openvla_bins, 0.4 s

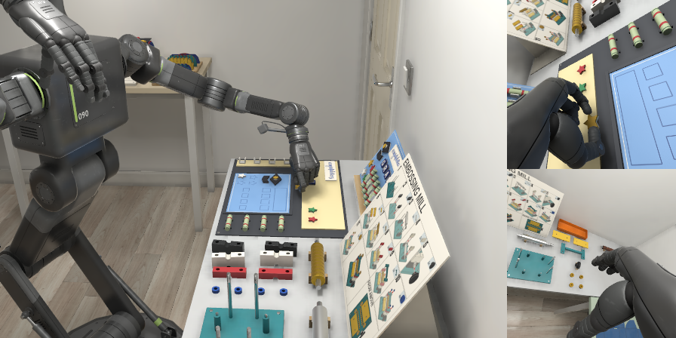R -287 -131 900, 2 90 44, 89 18 -41, 96, tips 15 -12 123, 21 106 124, 4 106 125, -13 107 122, -28 104 102. L 135 59 1681, 3 90 44, -23 -42 88, 10, tips 18 -30 106, 18 -66 108, 6 -45 63, -10 -41 56, -22 -42 51. Base. Camera 818, -2 -90 -44

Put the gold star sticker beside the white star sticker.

128 127 129 128 128 128 255 128 128 128 128 128 128 128 128 128 128 128 128 128 128 128 77 106 176 128 128 128 0 128 128 128 128 128 128 128 128 128 128 127 127 128 128 128 128 128 128
